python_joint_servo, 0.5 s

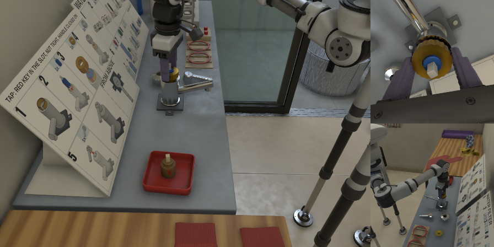R joints 33 101 -80 104 -77 97 -111, 695 167 112, 0 0 -100, -6 100 0, 50. Torso joints 546. Camera 382 856 575, 27 -70 -66, -93 -36 1
arm.servo_j([0.577, 1.766, -1.392, 1.810, -1.339, 1.692, -1.937])
arm.gripper.move(0.050)
torso.move(0.546)

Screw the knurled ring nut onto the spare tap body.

arm.servo_j([0.581, 1.860, -1.467, 1.803, -1.263, 1.608, -0.842])
arm.gripper.move(0.037)
